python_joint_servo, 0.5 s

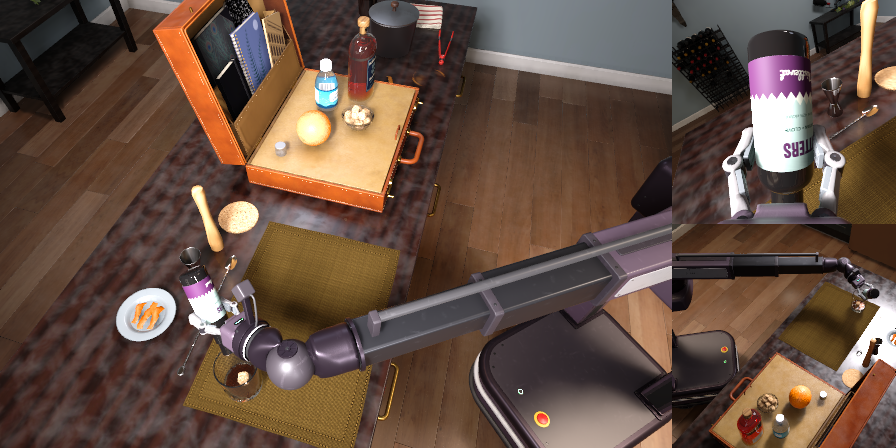R joints 10 193 192 -74 -55 -82, 986 -318 180, 43 -88 -22, -89 -36 -29, 45. Torso joints 623. Camera 960 118 895, -28 -55 -79, -88 47 -1
arm.servo_j([0.171, 0.193, 0.192, -1.296, -0.964, -1.433])
arm.gripper.move(0.045)
torso.move(0.623)

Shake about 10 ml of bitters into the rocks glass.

arm.servo_j([0.173, 0.195, 0.194, -1.213, -0.975, -1.482])
arm.gripper.move(0.035)
